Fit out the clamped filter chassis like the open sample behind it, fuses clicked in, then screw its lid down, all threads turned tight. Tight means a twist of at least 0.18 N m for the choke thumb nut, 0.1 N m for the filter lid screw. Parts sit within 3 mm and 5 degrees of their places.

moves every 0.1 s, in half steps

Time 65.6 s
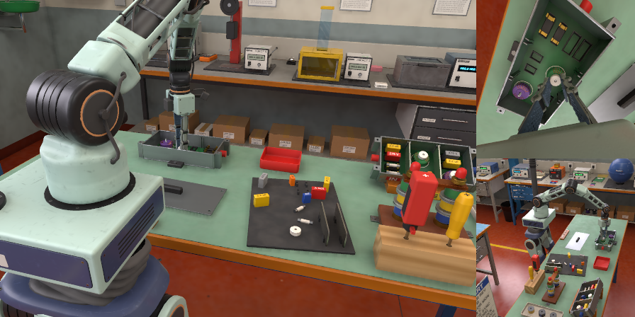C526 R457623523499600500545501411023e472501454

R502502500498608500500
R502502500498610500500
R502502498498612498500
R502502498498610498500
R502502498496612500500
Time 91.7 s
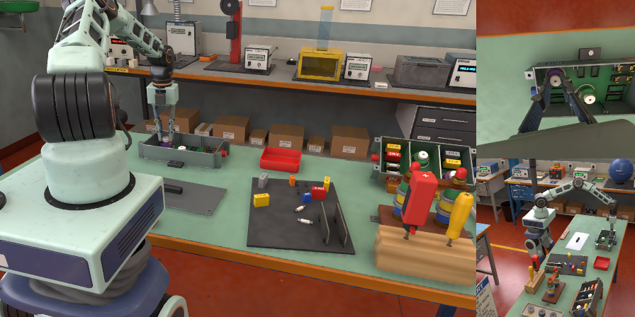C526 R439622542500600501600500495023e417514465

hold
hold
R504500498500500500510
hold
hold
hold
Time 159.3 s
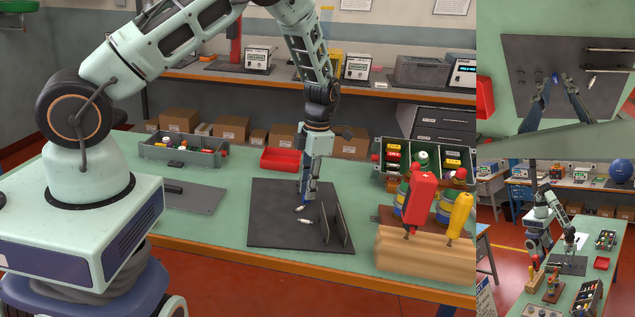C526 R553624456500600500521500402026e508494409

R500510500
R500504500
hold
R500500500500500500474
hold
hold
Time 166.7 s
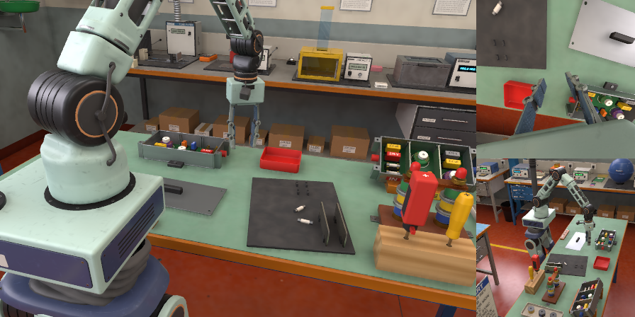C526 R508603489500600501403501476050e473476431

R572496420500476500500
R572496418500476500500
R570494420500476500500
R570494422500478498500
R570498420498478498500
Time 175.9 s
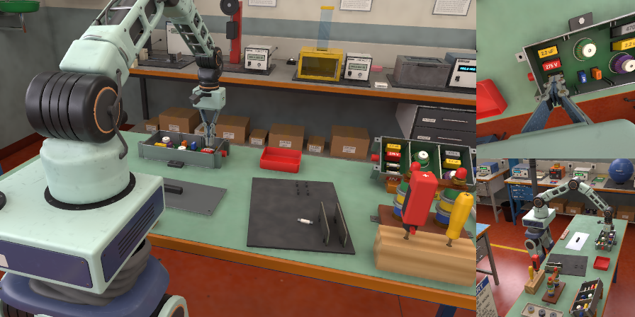C526 R480621529501600500403501525000e455501461

R500508500
R500514500
R500520500
R500524500
R500522500
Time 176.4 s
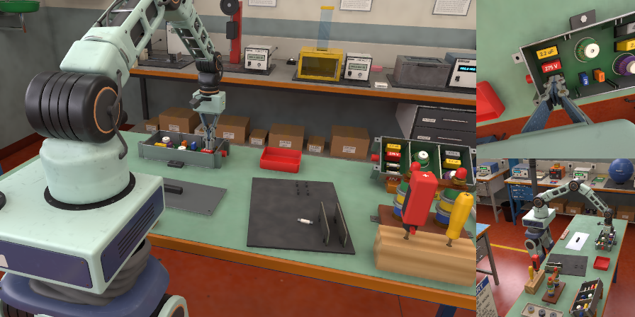C526 R480624529501600500403501525000e456503462

R500522500
R500524500
hold
hold
R500506500
R502486498
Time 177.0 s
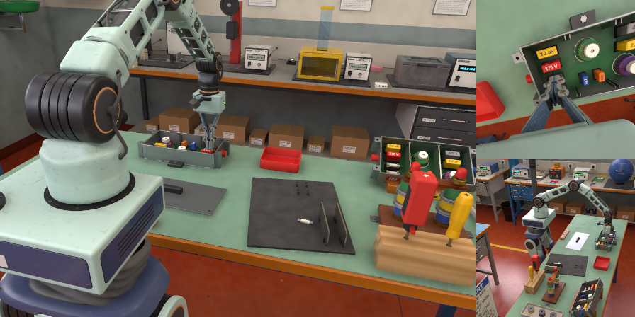C526 R480624529501600500403501525000e456503462

R509452488
R521422473
R536426454500498500500
R549448436500496502520
R560468421500496502500
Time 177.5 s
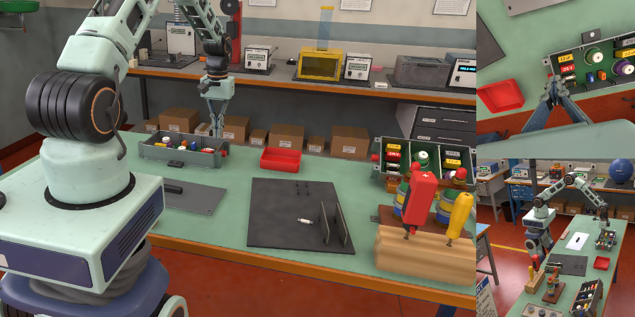C526 R487609519501600501403501523000e458490452

R566478413500496500500
R566484413498496500500
R566486413498496500500
R566486413498496500500
R568484411498496500500
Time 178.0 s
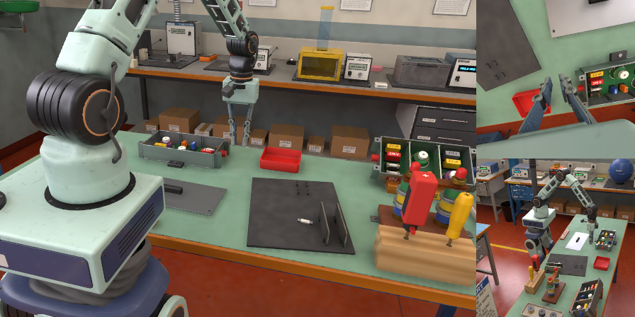C526 R507604493501600501402501519020e467479439

R568484411500496500500
R566486415500496500500
R568486413498496500500
R568486413498496500500
R566486413500496500500
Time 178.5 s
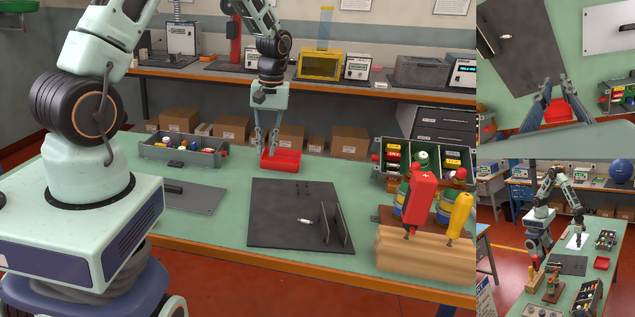C526 R525600469500600501401500516020e474473426

R568484411500496498500
R568484411498494498500
R568486413498494500500
R568486415500496500500
R568486413500496500500
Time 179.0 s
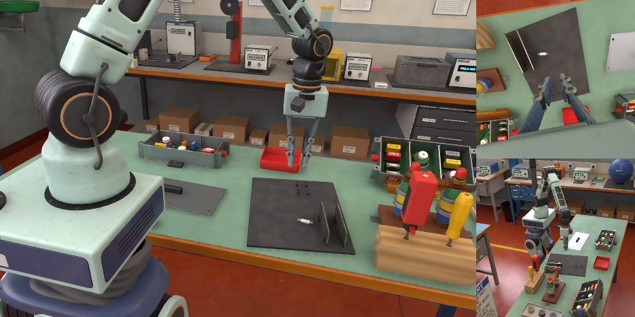C526 R543596445501600501401501511020e481471414

R564496415
R560510421500498500500
R551536431498496500500
R540554448
R525560469500498498500e534530506
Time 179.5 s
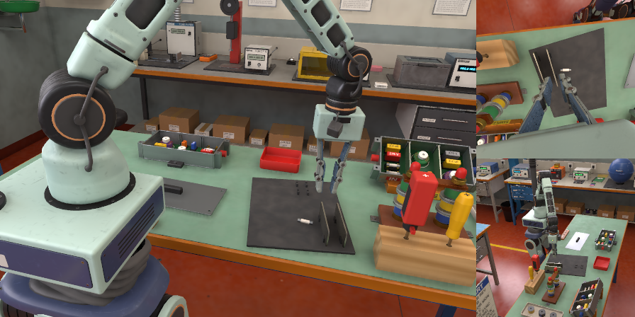C526 R556602427500600500400500508020e492476407

R513556485e527526511
R504540496e518518507
R500524500
R498512500
hold
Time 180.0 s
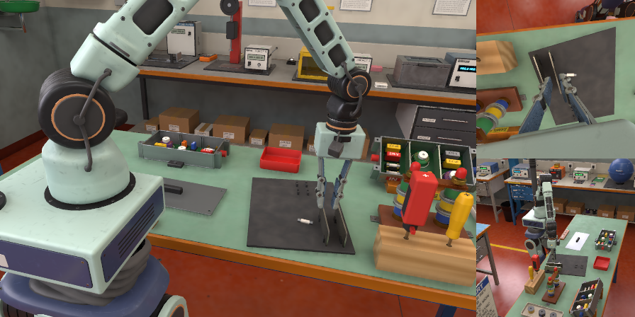C526 R558612425501600501400501508020e496481409

R500500500
hold
R500502500
R500510500
R500522498498502500500
R500534498
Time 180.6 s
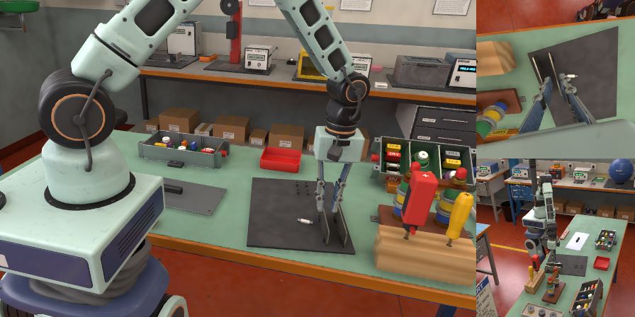C526 R558615425501600500400501508020e497482410

R498542500
R500534500
R500522498
R500510500
hold
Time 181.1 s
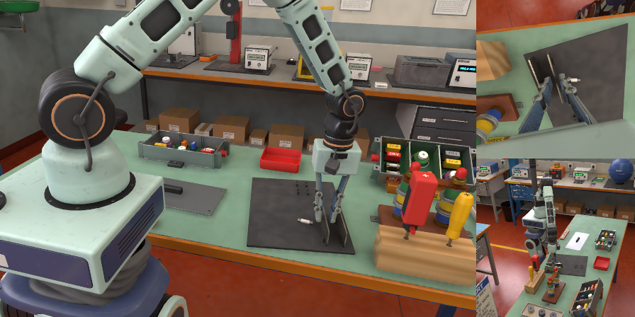C526 R558621425501600500400501509020e501486411

hold
R500500500500500500480
hold
hold
hold
hold
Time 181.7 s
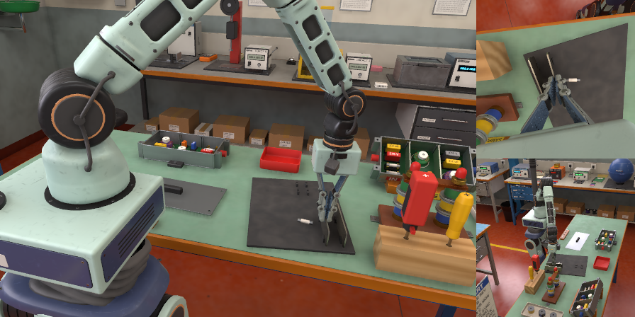C526 R558621425501600500400501508002e501486411

hold
hold
hold
R500484500
R498466502
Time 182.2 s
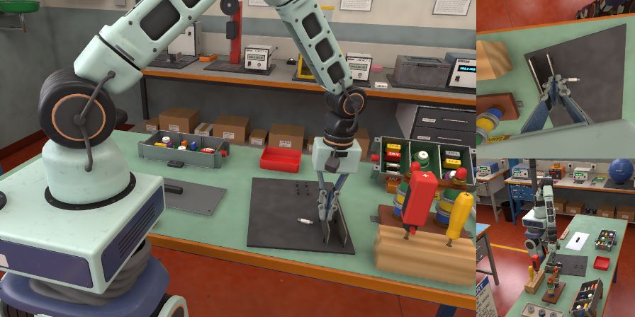C526 R558620425501600500400501508002e500485411

R491442512
R479428525
R462432542500502500500
R449450557
R439470569498504502500
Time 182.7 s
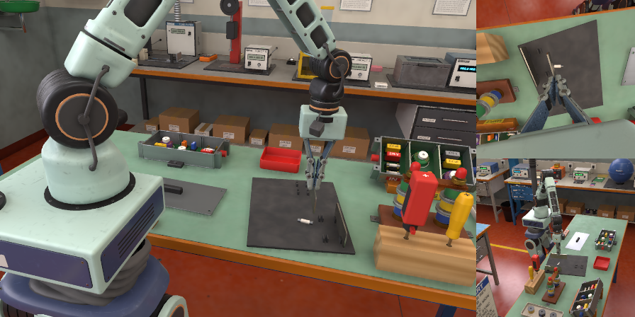C526 R549603436502600500400502510002e488475412

R432482577
R430488580500504500500
R430488580502504500500
R428488580502504502500
R430488580500504502500
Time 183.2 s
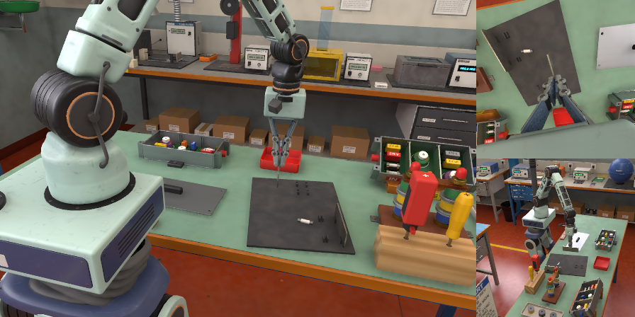C526 R529600457501600500401501514002e477471419

R430486582
R430486580500504500500
R430488580
R430488580500504500500
R432488579
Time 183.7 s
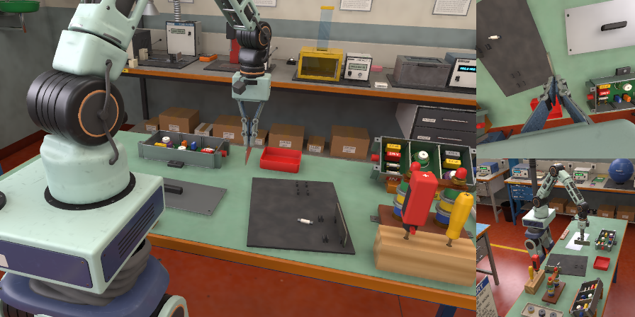C526 R512597477501600499401501517002e466471427

R432488579502504502500
R432486579502504502500
R430486580502504500500
R428488582500504500500
R428488580500504500500
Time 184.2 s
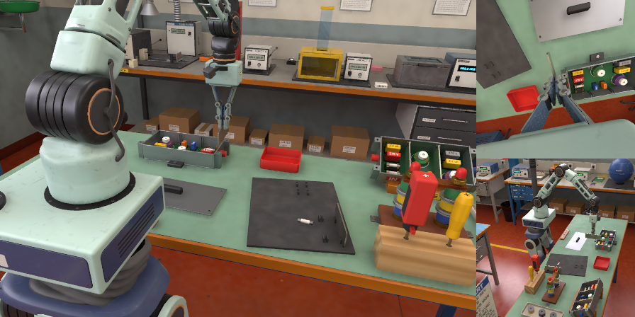C526 R491593502501600499402501521002e458474436

R432488579
R432490579502504500500
R432502577
R437516571502504500500
R449538559
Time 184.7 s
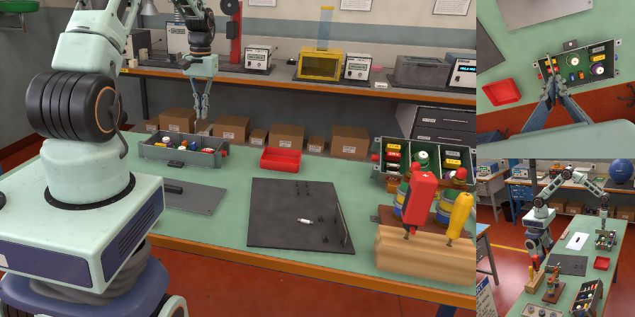C526 R473594522501600500403501524002e451482447

R462556544
R477560527502502502500
R489552513
R496536504
R500522500
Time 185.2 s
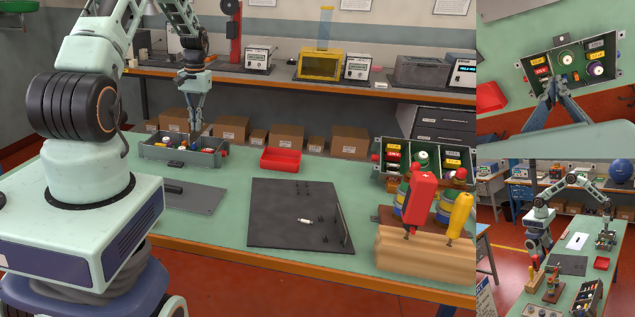C526 R469606527500600500403500525002e449491455

hold
hold
R500500500
R500500500
hold
R498502500
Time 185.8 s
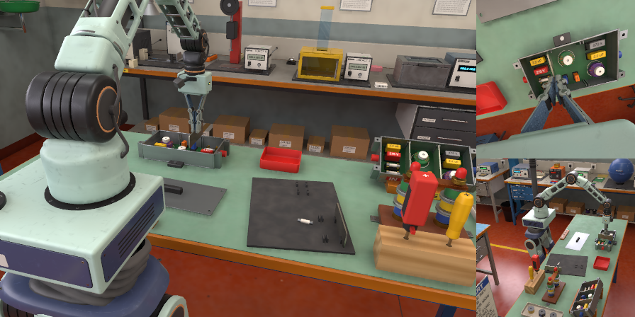C526 R469608527500600501403500525002e450491455

R498510500500498500500
R498518500
R500524500
R500520500
R500514500
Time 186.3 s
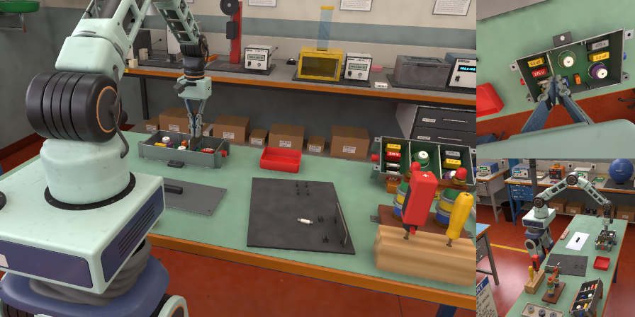C526 R469612527500600500403500524002e450493456

R500506500
hold
hold
R500502500
R500506500
R500518500
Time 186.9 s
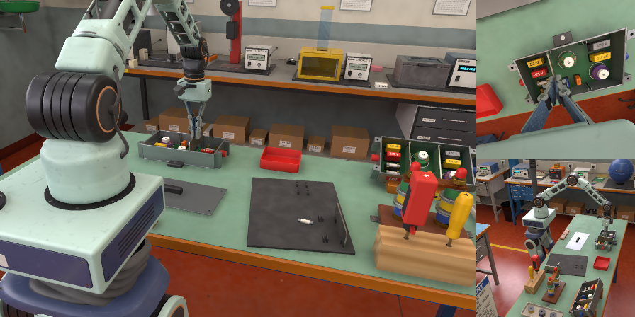C526 R469614527500600501403500524002e450494457

R500526500
R500532500
R500530500
R500524500
R500516500
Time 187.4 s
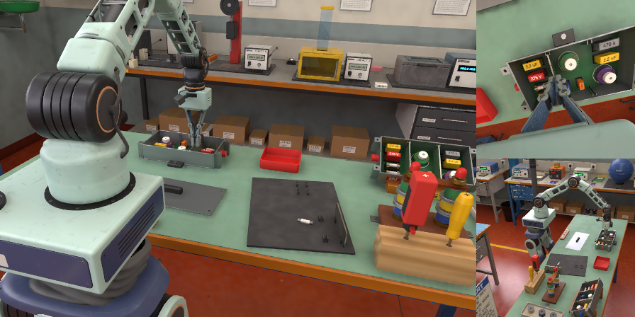C526 R469621527500600500403500524002e451498460

hold
hold
R500504498500500500510
R500504498500500500508
hold
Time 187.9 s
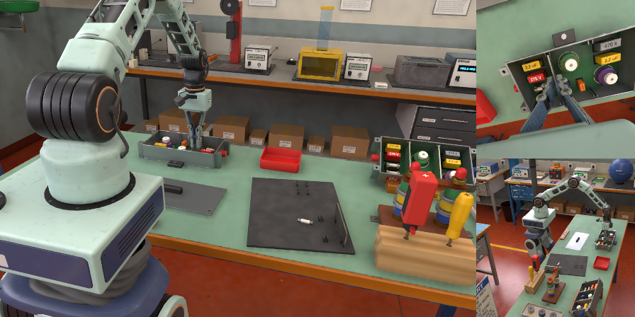C526 R469622527500600500403500524013e451498460

hold
hold
hold
hold
R500484500
R502466498
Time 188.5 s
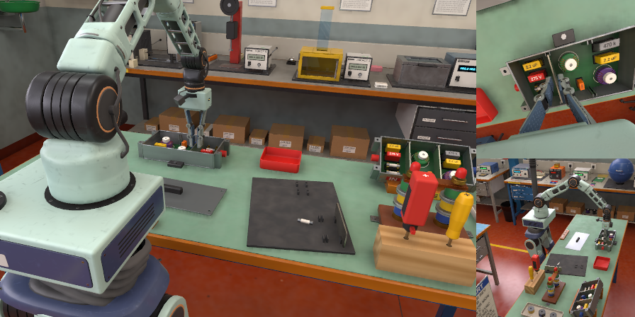C526 R469620527500600501403500524014e451498459

R511442487
R523428475
R538436456498502500500
R551454439498502500536
R561474429500502500500
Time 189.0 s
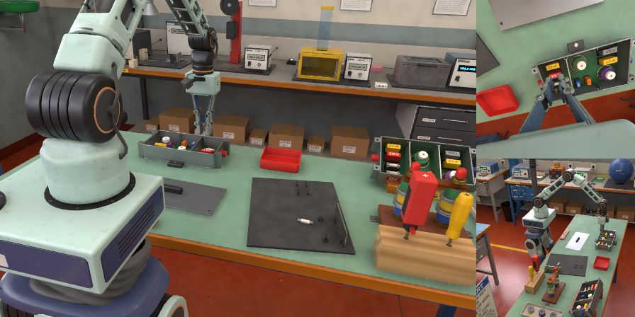C526 R478605516501600501403500525016e453485449

R566488423500502500500
R568496417498502500500
R568498419498502500500
R570496418498504500500
R570494418
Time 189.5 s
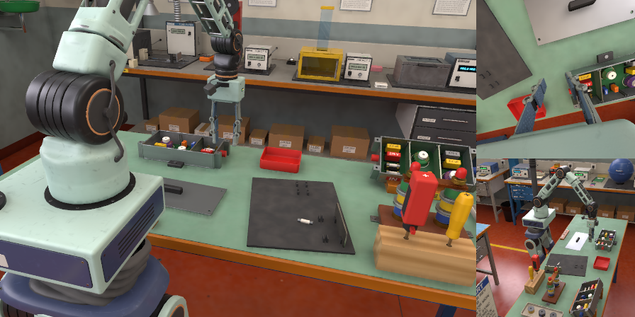C526 R497603494500600500404500528050e461477438

R568496419500502500500
R568498419500502498500
R570496418498504498500
R570496418e523490469
R568496421500502500500e525492469
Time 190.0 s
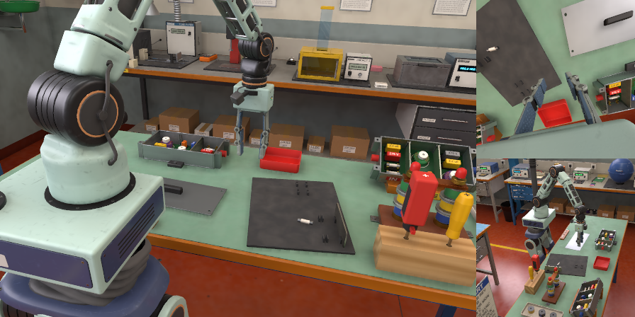C526 R515602472501600500405501530050e469472428

R568496419500502500500
R570494418500502500500
R570496418500502500500
R570498418498504500500
R566498421
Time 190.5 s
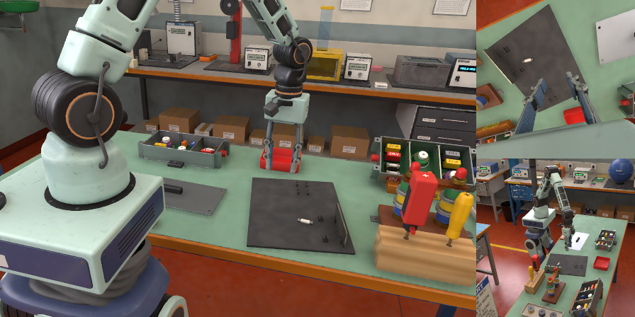C526 R534601449500600500405500532050e477471418

R564506423500502498500
R561518429500502498500
R549540442
R538558456500502500500
R523558475
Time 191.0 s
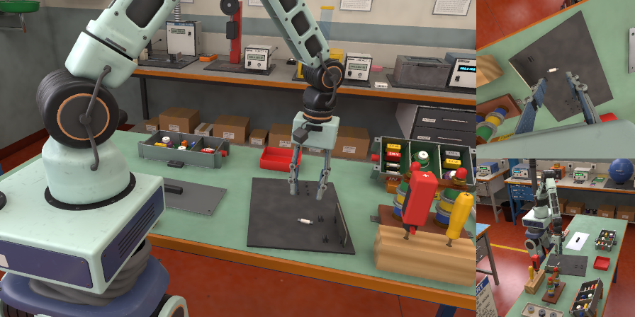C526 R547611433500600500406500534050e489476413

R511550487
R502536496
R500522500
R500510500
hold
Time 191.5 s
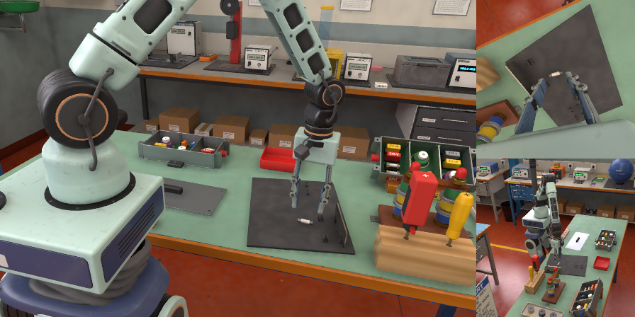C526 R548618432501600500406501534050e494481414

hold
R498512500
R498524500
R500536500
R500540500
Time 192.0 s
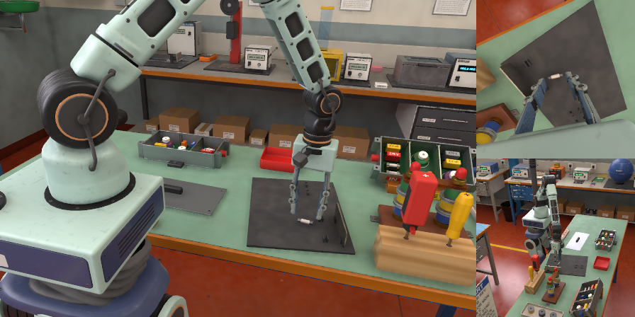C526 R548623432501600500406501534050e496483416

R500536500
R500522500
R500510498
hold
R500500500
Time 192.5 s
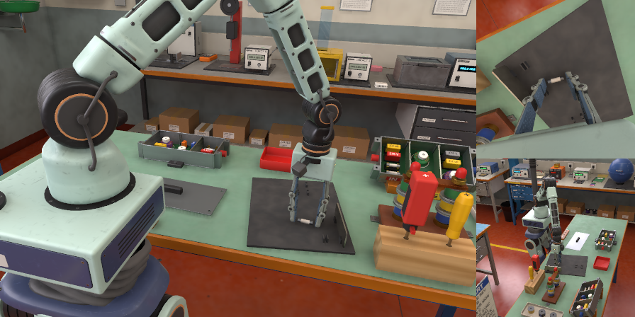C526 R548628432501600500406501534050e499487416

R500500502500500500478
hold
R500500500
hold
hold
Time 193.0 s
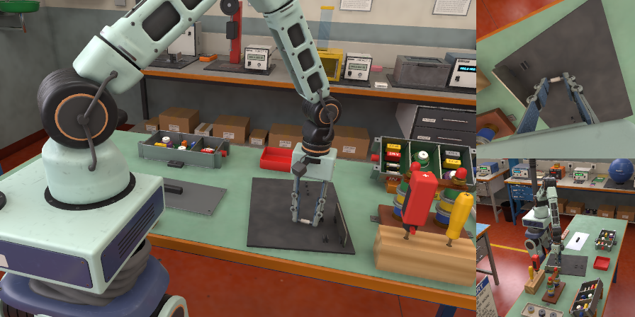C526 R548628432501600500406501534037e499487417

hold
hold
hold
R498484502
R496466506
R487446519
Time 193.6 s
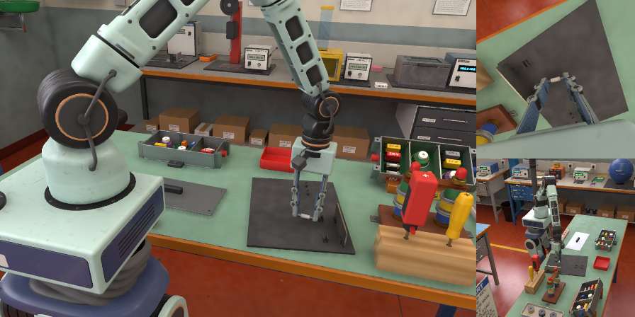C526 R547623433501600501406501534037e497484416

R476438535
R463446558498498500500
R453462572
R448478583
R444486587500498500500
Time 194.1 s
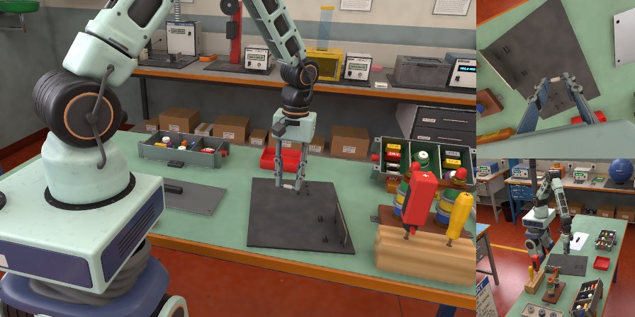C526 R537612449501600500406501533037e484477422

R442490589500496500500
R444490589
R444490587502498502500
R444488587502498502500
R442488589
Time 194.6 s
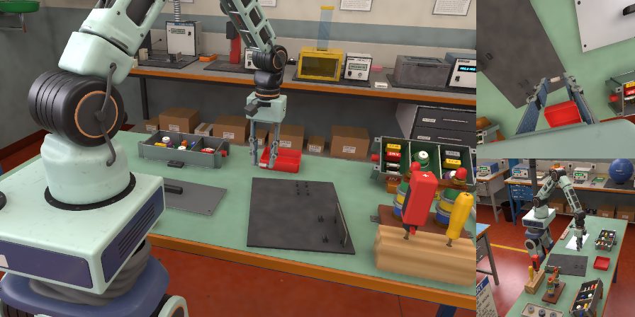C526 R521609475501600500405501531038e475478431

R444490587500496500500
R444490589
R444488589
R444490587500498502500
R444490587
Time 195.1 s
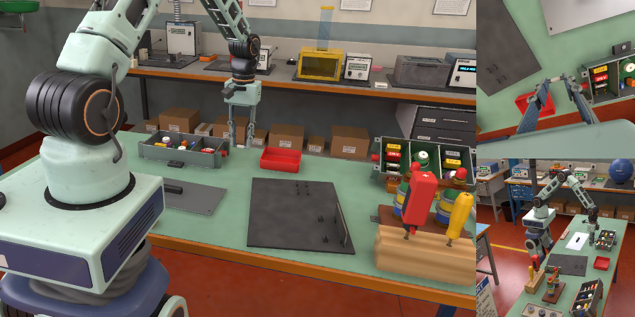C526 R507606497500600500404501528037e466482441

R446490587502496500500
R444488589
R444490589
R446492587500498500500
R448506583
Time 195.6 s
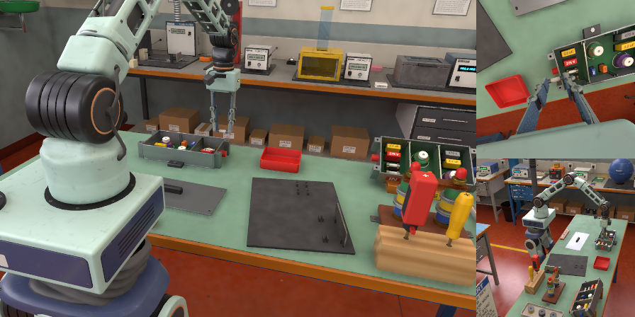C526 R490603523501600500403501526037e459490452

R452524576502498500500
R463546560502498500500
R472560543
R483560527
R493552512
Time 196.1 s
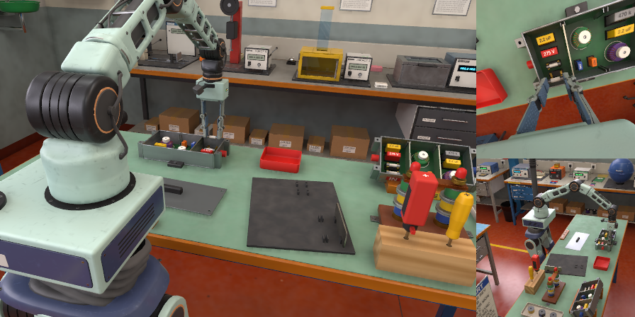C526 R482615535501600499403501525037e456505462

R498536502
R500522500
R500510498
hold
hold
hold
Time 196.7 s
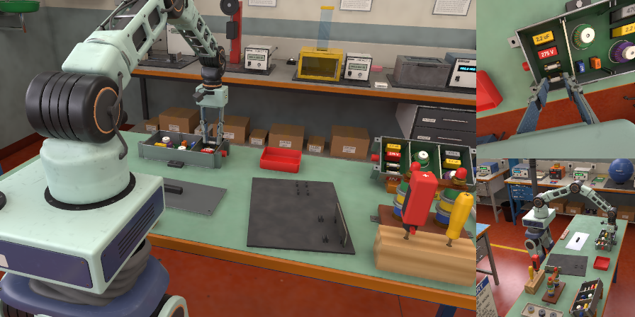C526 R482621536501600500403500525037e457508463

R502504500
R502510500
R500520500
R500524500
R500520500
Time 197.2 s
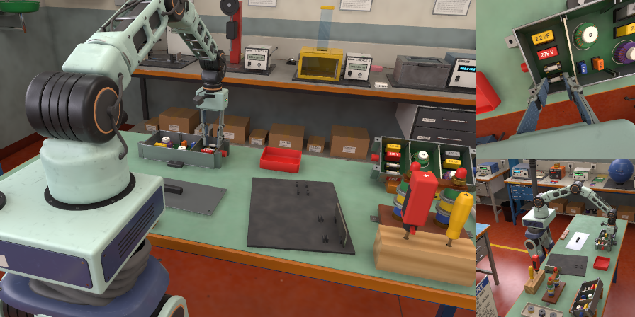C526 R482624536501600500403500525037e457510464

R500522500
R500522500
hold
hold
hold
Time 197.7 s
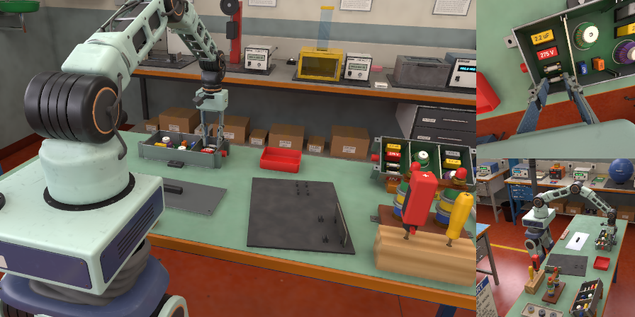C526 R482624536501600500403501525037e457510464

R500510500500500502510
R500502500500500500507
R500496500
hold
R502492500
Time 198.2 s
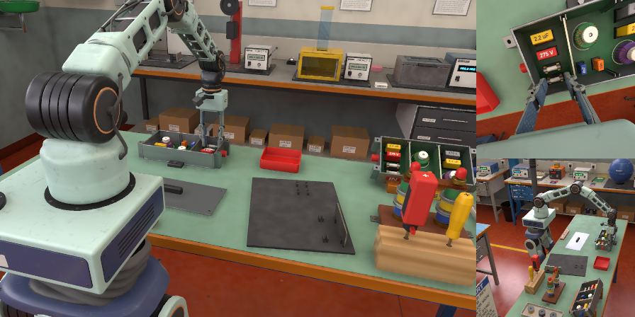C526 R482624536501600500403501525044e457509464

R502486500
R502482500
R502484500
R500490500
hold
